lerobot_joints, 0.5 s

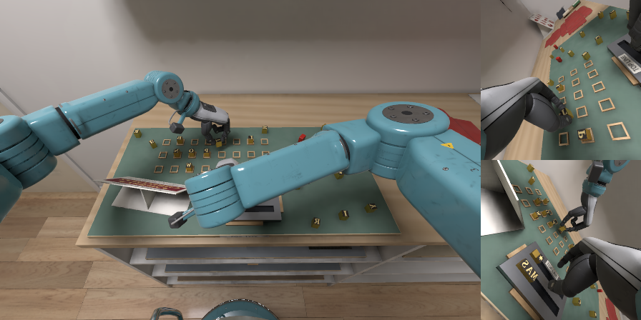R joints 84 4 -99 115 38 -109 96, 394 8 82, 6 -26 -96, 99 10 4, 18, tips 15 24 124, 15 71 125, 7 43 69. L joints 79 25 -81 71 91 -52 -29, 581 67 65, 0 0 -100, -39 92 0, 4, tips 15 -33 124, 15 -61 126, 7 -44 70. Torso joints 311. Base. Head 0 52. Camera 143 0 520, 62 0 -78, 0 -100 0
{"right_j1.pos": 83.8, "right_j2.pos": 4.2, "right_j3.pos": -99.2, "right_j4.pos": 114.7, "right_j5.pos": 38.4, "right_j6.pos": -109.2, "right_j7.pos": 96.1, "right_grip.pos": 19, "right_thumb_x.pos": 14.6, "right_thumb_y.pos": 23.5, "right_thumb_z.pos": 124.0, "right_index_x.pos": 15.3, "right_index_y.pos": 70.7, "right_index_z.pos": 125.2, "right_middle_x.pos": 6.6, "right_middle_y.pos": 43.3, "right_middle_z.pos": 69.2, "left_j1.pos": 79.5, "left_j2.pos": 25.2, "left_j3.pos": -81.0, "left_j4.pos": 70.6, "left_j5.pos": 91.1, "left_j6.pos": -52.5, "left_j7.pos": -28.5, "left_grip.pos": 5, "left_thumb_x.pos": 15.3, "left_thumb_y.pos": -33.1, "left_thumb_z.pos": 124.2, "left_index_x.pos": 15.4, "left_index_y.pos": -60.9, "left_index_z.pos": 125.6, "left_middle_x.pos": 6.6, "left_middle_y.pos": -44.0, "left_middle_z.pos": 70.1, "t1.pos": 310.7, "forward.pos": 0.0, "left.pos": 0.0, "turn_left.pos": 0.0, "pan.pos": -0.1, "tilt.pos": 51.6}

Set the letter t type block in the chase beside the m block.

{"right_j1.pos": 88.0, "right_j2.pos": 40.3, "right_j3.pos": -97.8, "right_j4.pos": 115.8, "right_j5.pos": 45.1, "right_j6.pos": -60.5, "right_j7.pos": 59.3, "right_grip.pos": 20, "right_thumb_x.pos": 14.6, "right_thumb_y.pos": 22.8, "right_thumb_z.pos": 124.1, "right_index_x.pos": 15.3, "right_index_y.pos": 70.9, "right_index_z.pos": 125.2, "right_middle_x.pos": 6.6, "right_middle_y.pos": 43.9, "right_middle_z.pos": 74.0, "left_j1.pos": 83.8, "left_j2.pos": 21.0, "left_j3.pos": -82.6, "left_j4.pos": 72.3, "left_j5.pos": 100.5, "left_j6.pos": -69.8, "left_j7.pos": -53.4, "left_grip.pos": 0, "left_thumb_x.pos": 16.1, "left_thumb_y.pos": -39.5, "left_thumb_z.pos": 122.7, "left_index_x.pos": 16.3, "left_index_y.pos": -55.6, "left_index_z.pos": 123.9, "left_middle_x.pos": 6.6, "left_middle_y.pos": -44.0, "left_middle_z.pos": 65.4, "t1.pos": 310.5, "forward.pos": 0.0, "left.pos": 0.1, "turn_left.pos": 0.0, "pan.pos": -0.3, "tilt.pos": 51.5}
